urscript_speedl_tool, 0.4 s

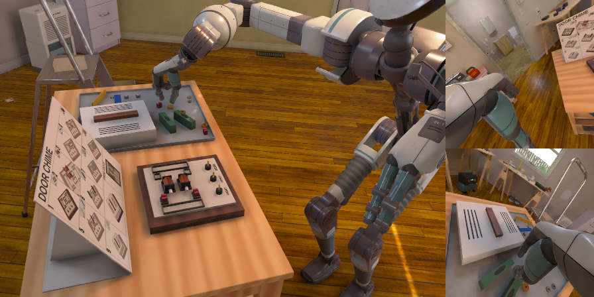R -170 623 1202, -2 100 0, -88 -2 48, 11, tips 21 36 153, 23 80 154, 9 54 92. L 325 438 493, 0 100 0, 72 0 70, 119, tips 22 14 152, 30 -130 154, 6 -130 154. Base. Camera 732, 3 57 82, 100 -5 0

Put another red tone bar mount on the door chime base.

speedl(in_tool([-0.153, 0.155, 0.045, 0.01, -0.01, 0.35]), a=5) # right
rq_move(232) # right
set_thumb([0.000, 0.000, 0.000]) # right
set_index([0.000, 0.000, 0.000]) # right
set_middle([0.000, 0.000, 0.000]) # right
speedl(in_tool([0.000, 0.000, 0.000, 0.00, 0.00, 0.00]), a=5) # left
rq_move(0) # left
set_thumb([0.000, 0.000, 0.000]) # left
set_index([0.000, 0.000, 0.000]) # left
set_middle([0.000, 0.000, 0.000]) # left
set_base([0.000, 0.000, 0.000])
